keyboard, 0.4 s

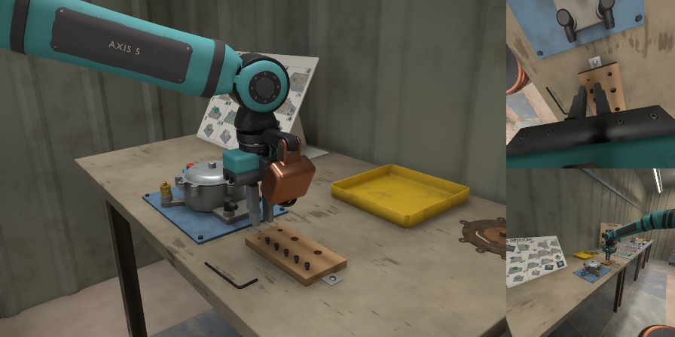R -1 325 668, 0 100 1, 86 0 51, 16. Base. Camera 383, -2 34 94, 100 5 0

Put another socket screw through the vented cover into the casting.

> d2 f4 s3 q1
